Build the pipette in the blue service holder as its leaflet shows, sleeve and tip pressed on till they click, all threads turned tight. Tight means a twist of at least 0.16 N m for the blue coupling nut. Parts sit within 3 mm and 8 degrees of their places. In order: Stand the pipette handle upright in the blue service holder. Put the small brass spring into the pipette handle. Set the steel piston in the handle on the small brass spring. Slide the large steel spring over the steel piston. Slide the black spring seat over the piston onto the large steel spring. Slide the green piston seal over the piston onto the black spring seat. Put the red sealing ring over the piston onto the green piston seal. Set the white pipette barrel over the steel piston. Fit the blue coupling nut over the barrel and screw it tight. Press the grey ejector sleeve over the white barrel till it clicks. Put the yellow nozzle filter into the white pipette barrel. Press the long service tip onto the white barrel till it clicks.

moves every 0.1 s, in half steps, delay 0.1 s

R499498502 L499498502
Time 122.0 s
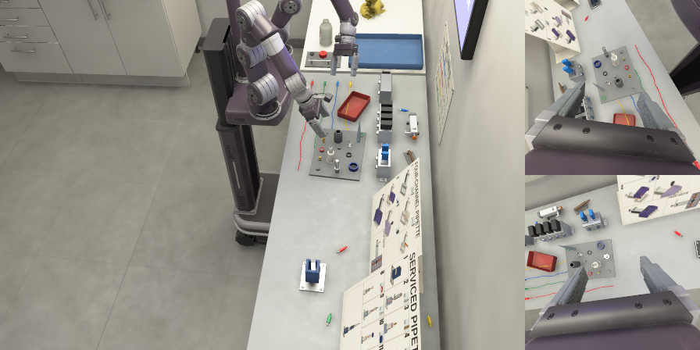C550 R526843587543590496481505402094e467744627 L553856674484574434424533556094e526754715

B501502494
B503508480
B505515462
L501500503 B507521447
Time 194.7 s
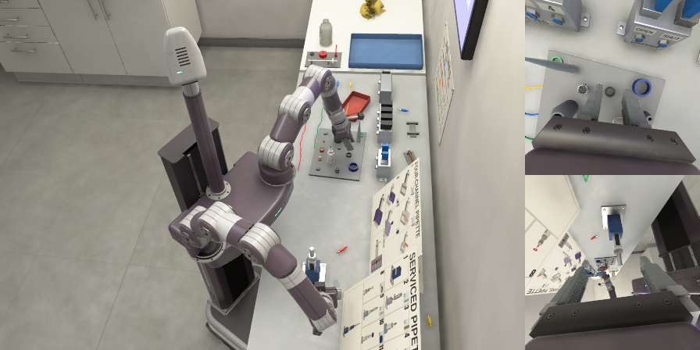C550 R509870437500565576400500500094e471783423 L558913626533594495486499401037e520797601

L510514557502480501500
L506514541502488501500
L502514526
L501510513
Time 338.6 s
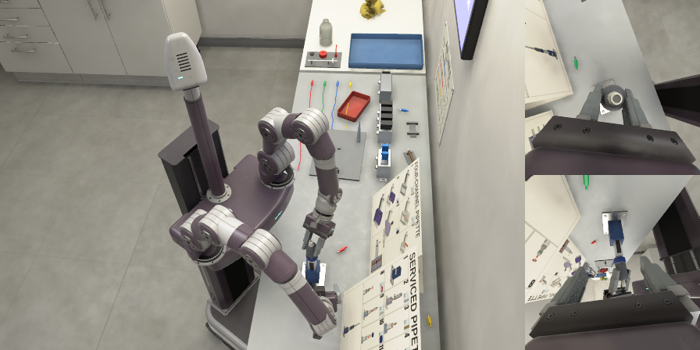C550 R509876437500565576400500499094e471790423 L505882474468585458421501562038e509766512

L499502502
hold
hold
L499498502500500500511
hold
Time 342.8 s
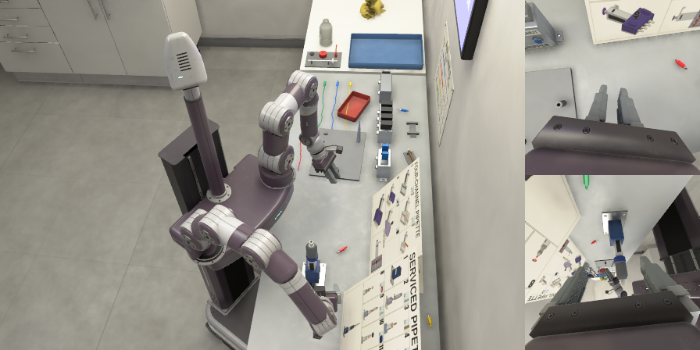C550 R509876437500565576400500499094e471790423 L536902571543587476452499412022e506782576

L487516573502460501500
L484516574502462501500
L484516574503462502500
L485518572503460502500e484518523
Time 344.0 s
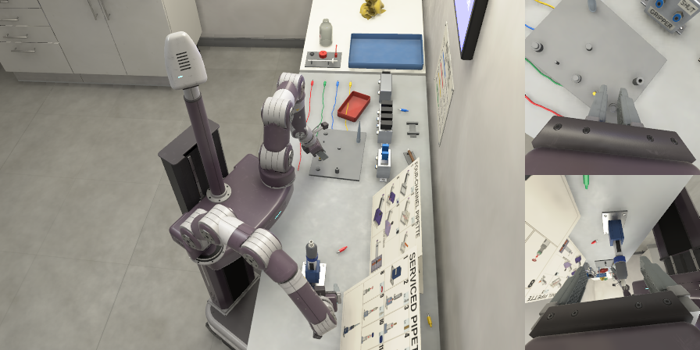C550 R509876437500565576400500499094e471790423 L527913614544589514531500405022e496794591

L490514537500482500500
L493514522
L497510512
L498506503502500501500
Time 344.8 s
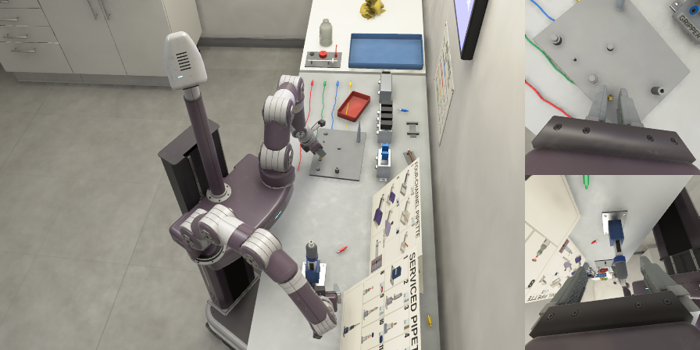C550 R509876437500565576400500499094e471790423 L525918622542589519541500409022e496799594

L498500499
hold
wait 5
L499510497
L499522497
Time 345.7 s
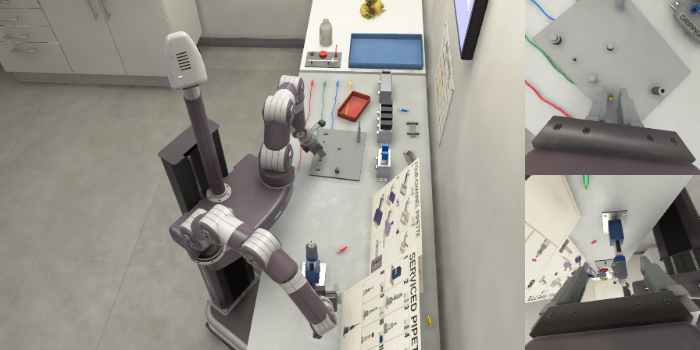C550 R509876437500565576400500499094e471790423 L525918622542589519541500409022e496800594

L498524499
L498518499
L497508498
hold
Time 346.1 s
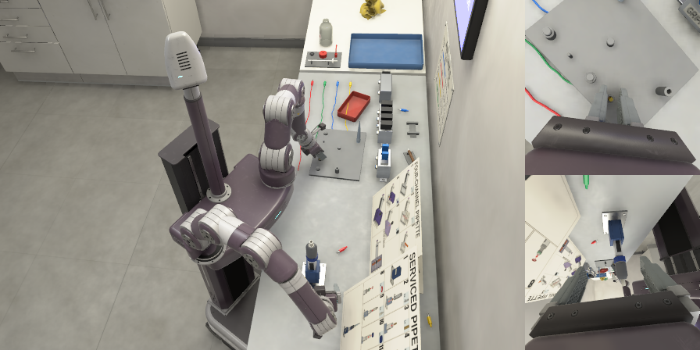C550 R509876437500565576400500499094e471790423 L526923621542589519541500409022e496804595

hold
L498498499500500500486
hold
hold
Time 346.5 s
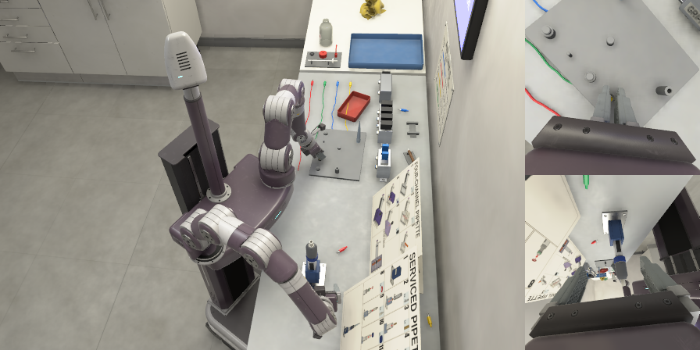C550 R509876437500565576400500499094e471790423 L525923621542589519541500409007e496804595

L498498499500500500497
hold
hold
L498498499500500500508
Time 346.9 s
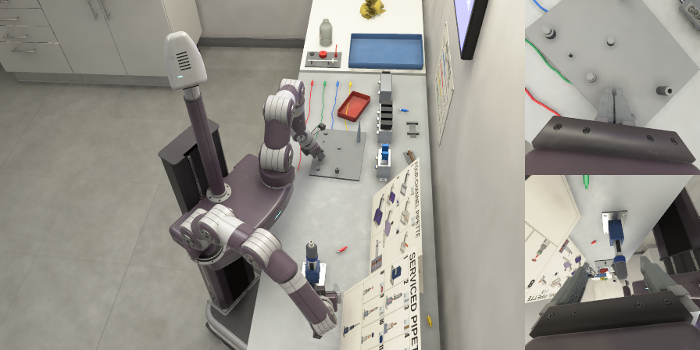C550 R509876437500565576400500499094e471790423 L525923621542589519541500409006e496804595

hold
hold
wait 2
L501468496500504500500
L501440488500510500500
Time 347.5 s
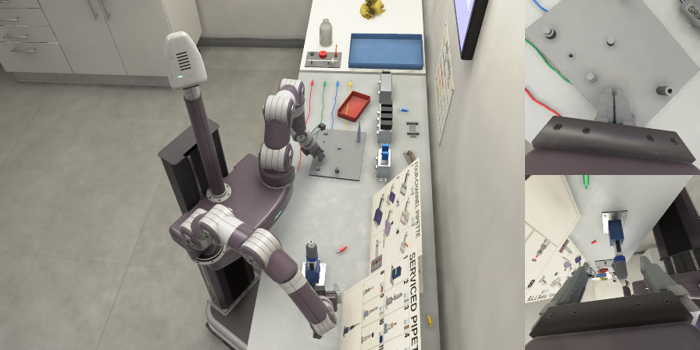C550 R509876437500565576400500499094e471790423 L525923621542589519541500409007e496804595

L505436465500522500500
L510450439498532499500
L515462424498538499500
L516466419498540499500
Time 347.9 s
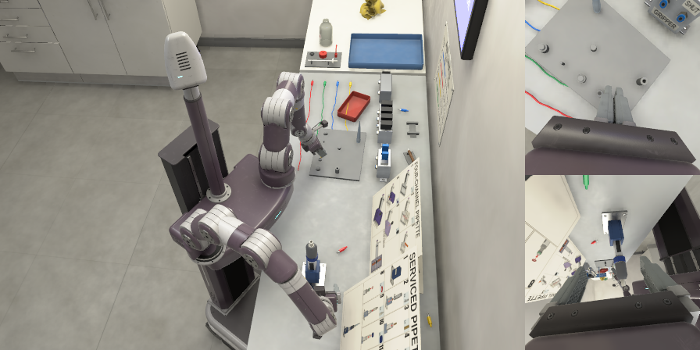C550 R509876437500565576400500499094e471790423 L527911613544589512525501403007e496793591

L517468417498540499500
L514468418498540499500
L514470418498540499500
L513468417498540499500
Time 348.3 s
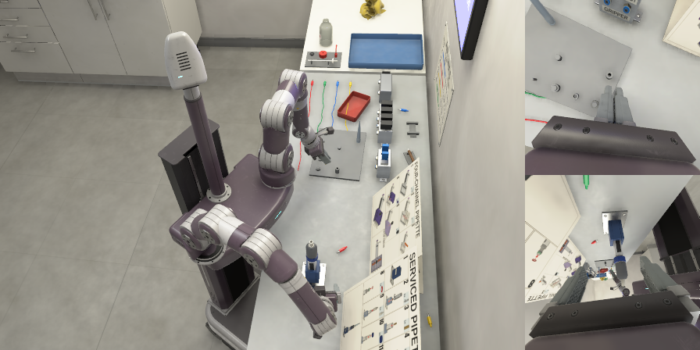C550 R509876437500565576400500499094e471790423 L530905597545589499498501400007e498786585

L513468417498540499500
L513468417498540499500
L514468418498540499500
L512468419498540499500
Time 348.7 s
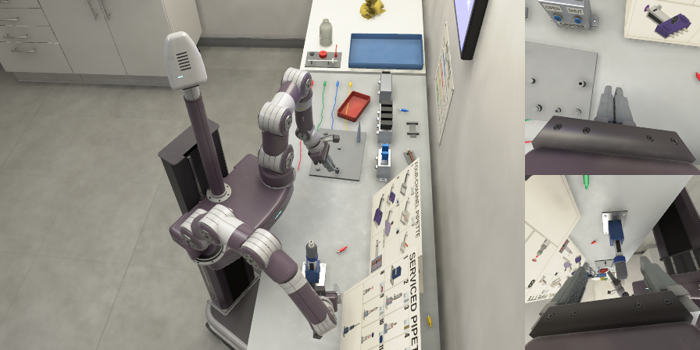C550 R509876437500565576400500499094e471790423 L534899580543589487470500404007e501780578

L512468419498540499500
L512468419498540499500
L512468419498540499500
L512468419498538499500
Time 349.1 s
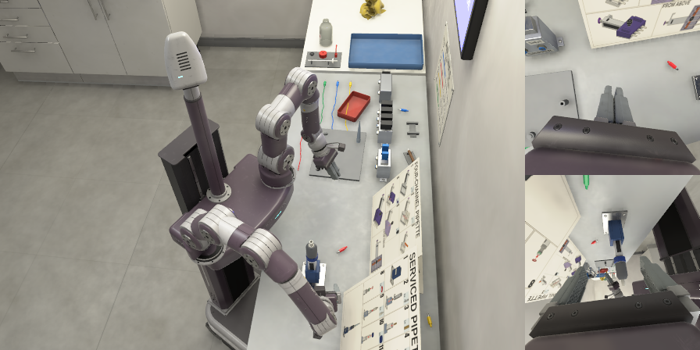C550 R509876437500565576400500499094e471790423 L537892564538589476445501416007e505773569

L510468420498538499500
L509468419498540499500
L508468421497540498500
L506468420497540498500
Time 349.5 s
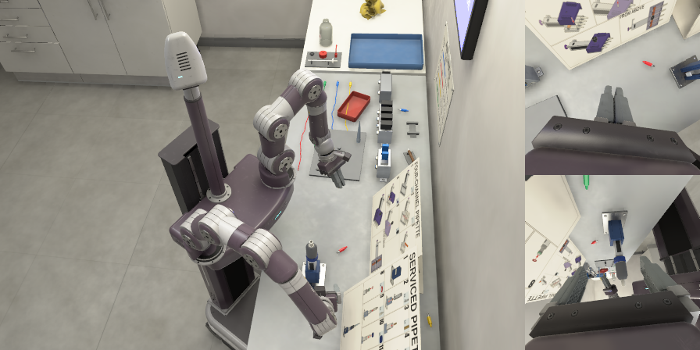C550 R509876437500565576400500499094e471790423 L539886547530589467425501434007e509768560

L503468420498540499500
L499468420498540499500
L493466421497538501500
L488466422497538501500
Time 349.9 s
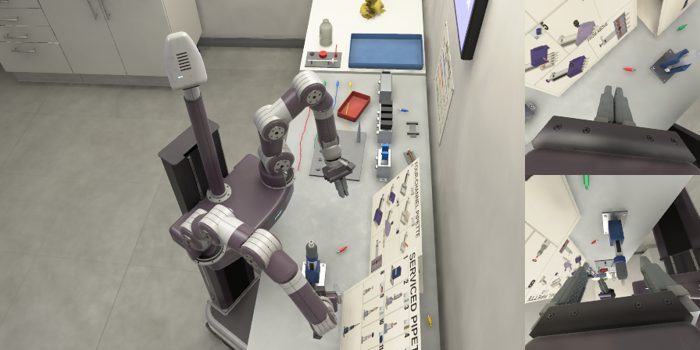C550 R509876437500565576400500499094e471790423 L540880531520589459410501457007e510762550

L482466423498540499500
L478466425498540499500
L473466426497540501500
L465468426497540501500
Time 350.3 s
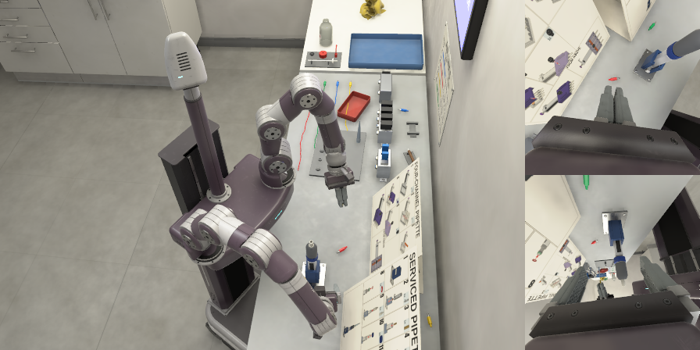C550 R509876437500565576400500499094e471790423 L537873515509589456401501483007e508757541

L460468430497538501500
L454468433497538501500
L449470436499540502500
L445470439499540502500
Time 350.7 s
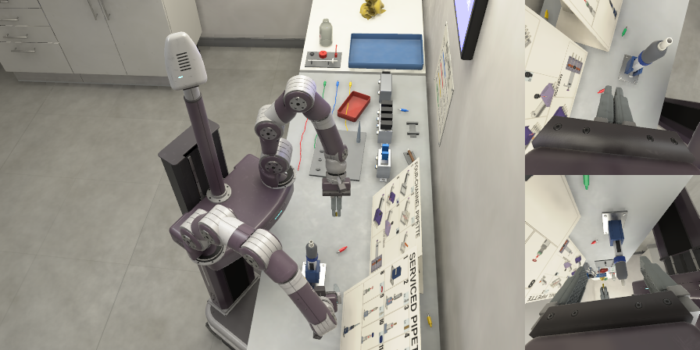C550 R509876437500565576400500499094e471790423 L529867500496589455401501510007e503753534

L443470442497540501500
L441470444497540501500
L443472445499538502500
L446474447499536502500
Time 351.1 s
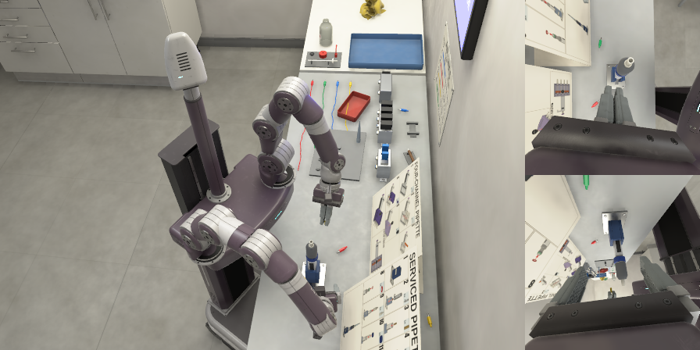C550 R509876437500565576400500499094e471790423 L518862488484589458407501537007e497750530

L454478454497532501500
L461484464497526501500
L472492474
L482498483500506500500
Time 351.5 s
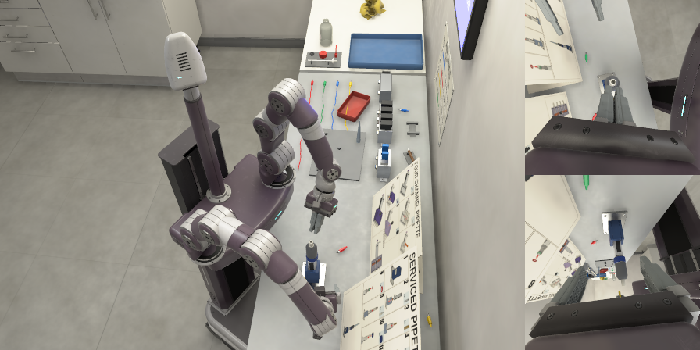C550 R509876437500565576400500499094e471790423 L509858479476589461417501555007e494749527

L490502493
L497504498
L497506501
L499504502
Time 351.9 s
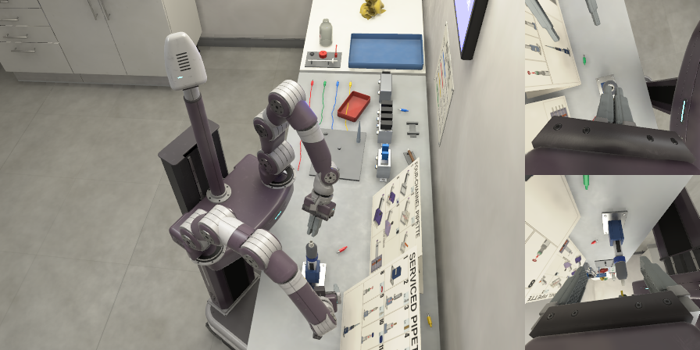C550 R509876437500565576400500499094e471790423 L508859477475589462417501556007e494750526

L499504502
L499502502
L497502501
L497502501
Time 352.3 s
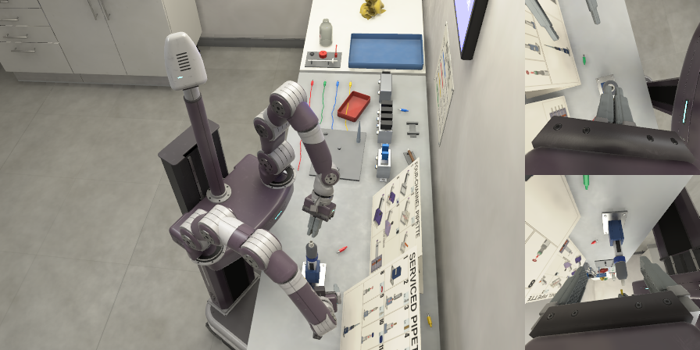C550 R509876437500565576400500499094e471790423 L508860477475589462417501556007e494750525

L499502502
hold
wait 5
L498500503
hold
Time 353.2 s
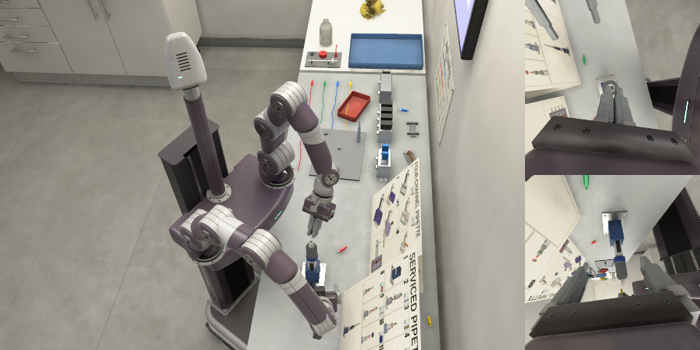C550 R509876437500565576400500499094e471790423 L508861477475589462417501556007e495750525

hold
hold
L495500497
L492500490
L490500486
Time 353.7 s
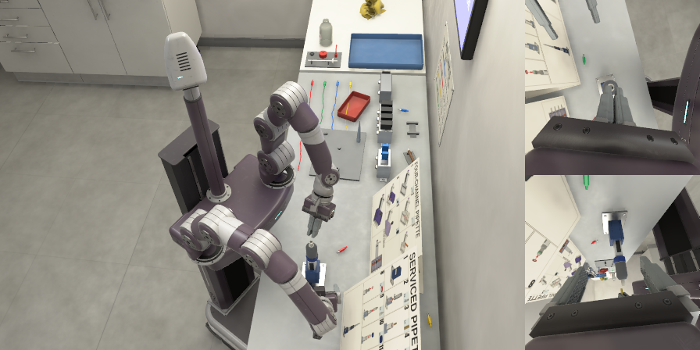C550 R509876437500565576400500499094e471790423 L507861477475589462417501556006e495750524

L490500486
L491500489
L492500490498500499500
L494500494
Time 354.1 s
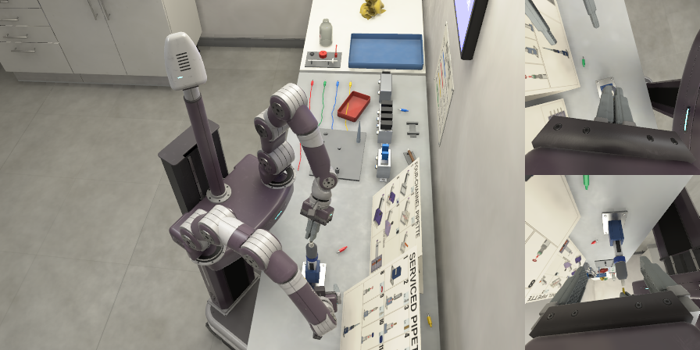C550 R509876437500565576400500499094e471790423 L506861474475589462417501556006e495751523

L497500498
L498500499
L499502502
L499504502
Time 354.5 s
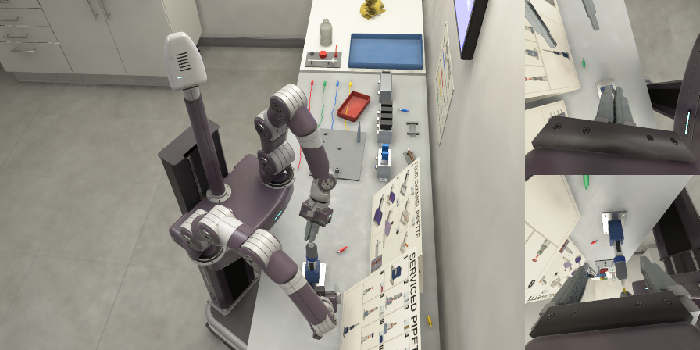C550 R509876437500565576400500499094e471789423 L505862473475589461417502556007e495751522

L499506502
L497508501
L497510501
L499512502
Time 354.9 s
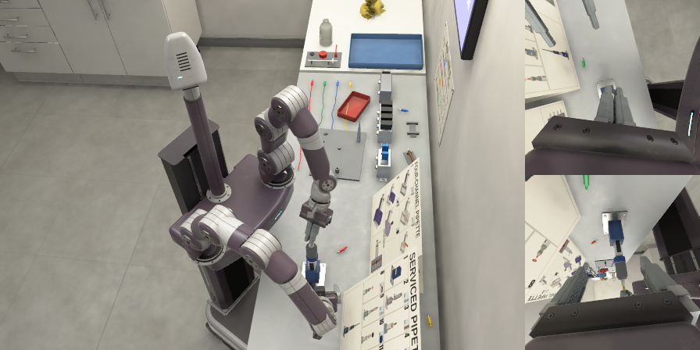C550 R509876437500565576400500499094e471790423 L505863473475589461417501556007e496752521

L499512502
hold
hold
hold
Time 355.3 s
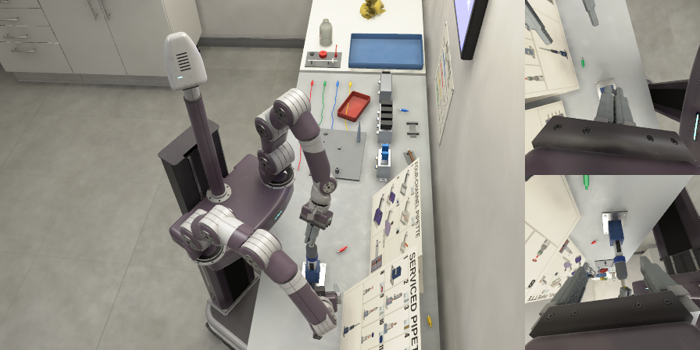C550 R509876437500565576400500499094e471789423 L505865473475589461417501556007e497753520

hold
hold
L499500502500500500511
hold
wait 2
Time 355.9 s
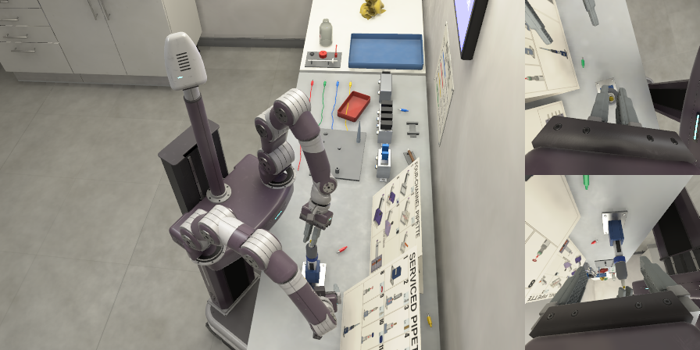C550 R509876437500565576400500499094e471790423 L505866473475589461417501556018e497753520

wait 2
L513490528500496500515
L528484555500490500500
L538498576500478500500
L539518585501470498500
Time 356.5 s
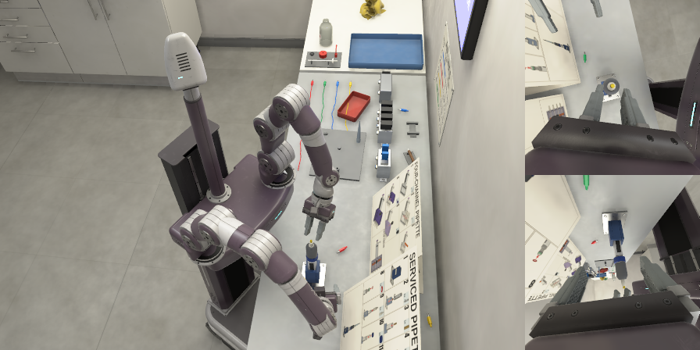C550 R509876437500565576400500499094e471790423 L509864480477589460415502552033e497752524

L541528590501464498500
L539530592503462499500
L539530592503460499500
L539530592503460499500
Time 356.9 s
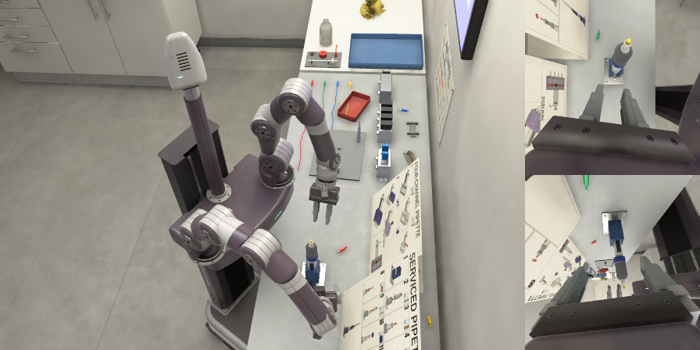C550 R509876437500565576400500500094e471790423 L518869498488589455404501529033e500753531

L539530592503462499500
L539530592503462499500
L539530592503462499500
L539530592504462501500
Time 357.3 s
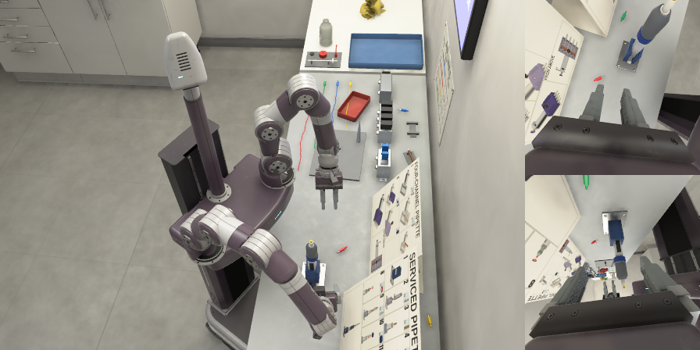C550 R509876437500565576400500500094e471790423 L526876517500589454400501502033e506757540

L540530595504462501500
L537530595503460499500
L536528597503460499500
L534528596503462499500
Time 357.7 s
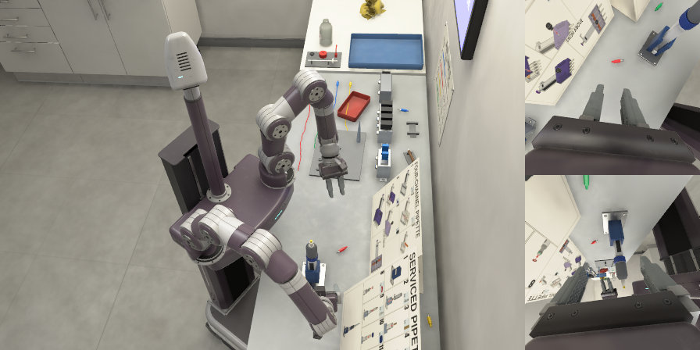C550 R509876437500565576400500500094e471790423 L534882537512589456403500474033e511763553

L532528596504462501500
L531528598504460501500
L529528599503460499500
L526528597503462499500
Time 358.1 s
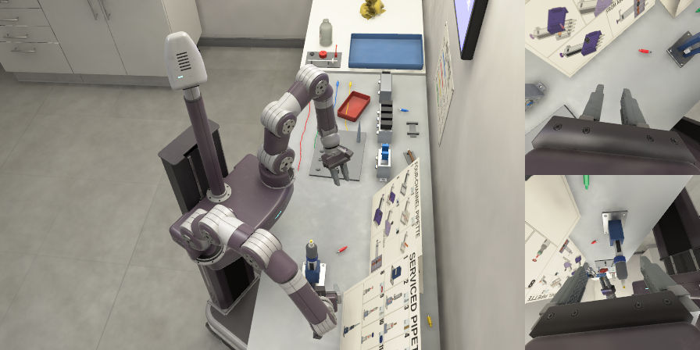C550 R509876437500565576400500499094e471790423 L541888556523590462414500449033e514768565

L524528601502462501500
L523528602502462501500
L522528604503460499500
L520528603503460499500
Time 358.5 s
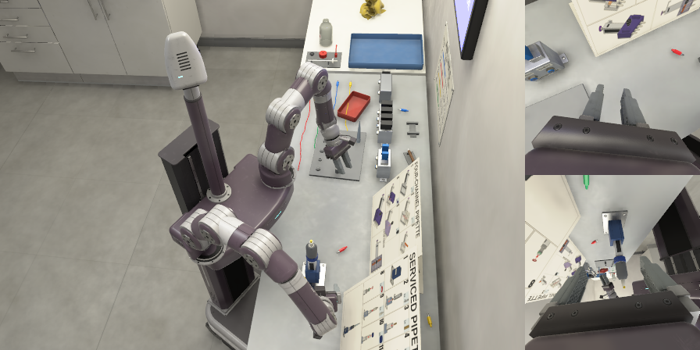C550 R509876437500565576400500500094e471790423 L547894577531590469430500428033e514775577

L517526600503460499500
L516526602502460501500
L516526602502462501500
L514528604502462501500
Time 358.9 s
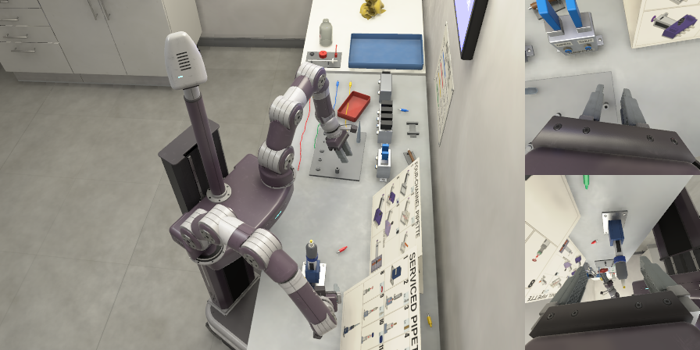C550 R509876437500565576400500499094e471790423 L550900598538590479453500412033e514782587

L514528604503460499500
L514526604503460499500
L514526604503460499500
L514526601502462501500
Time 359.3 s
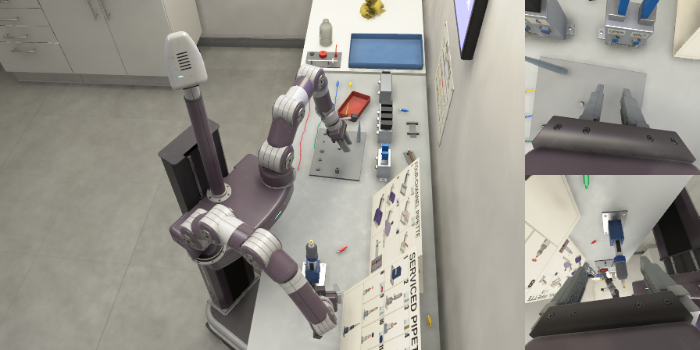C550 R509876437500565576400500500094e471790423 L554906619542590490478500402033e514791596

L512524593502466501500
L510520582503470499500
L509518566503474499500
L506516552501480498500
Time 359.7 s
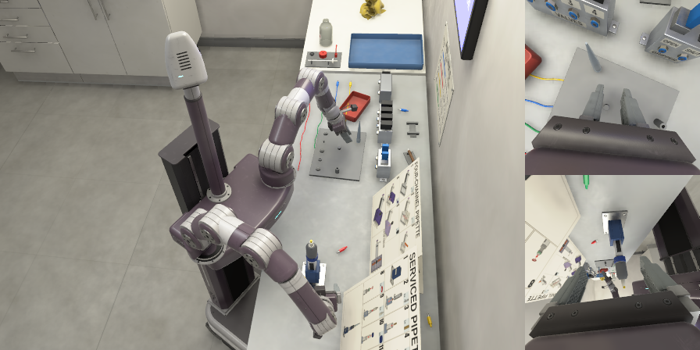C550 R509876437500565576400500499094e471790423 L556912637542591500501500400033e514800603

L504516537501488498500
L503514524
L501510513502498501500
L499506504
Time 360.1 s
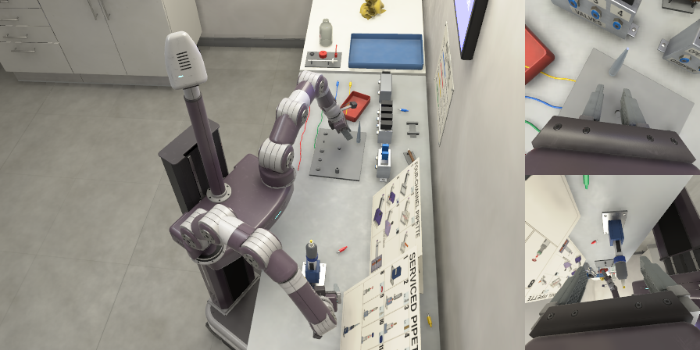C550 R509876437500565576400500499094e471790423 L558915644542591503508500400033e514806605

hold
hold
L498498499
hold
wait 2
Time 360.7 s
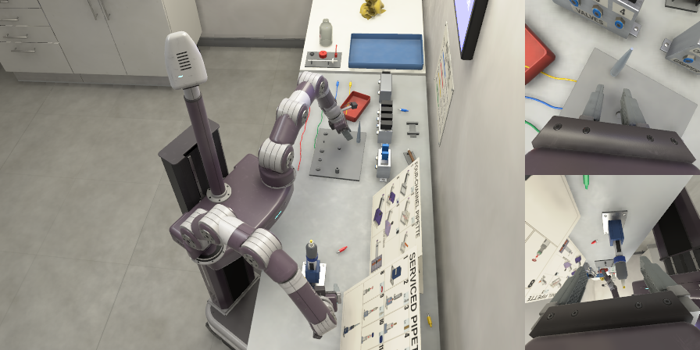C550 R509876437500565576400500499094e471790423 L558916644542591504508500400033e514807606

hold
L497498498
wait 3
L513498499
L529500500
L539504502
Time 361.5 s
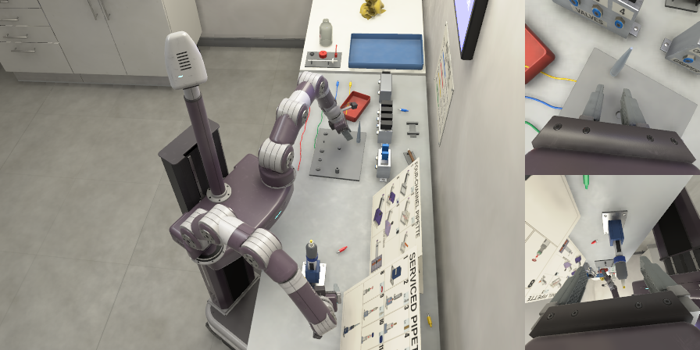C550 R509876437500565576400500499094e471790423 L558916644542591504509500400033e515807605

L544506503
L537514503
L527522503
L512530501
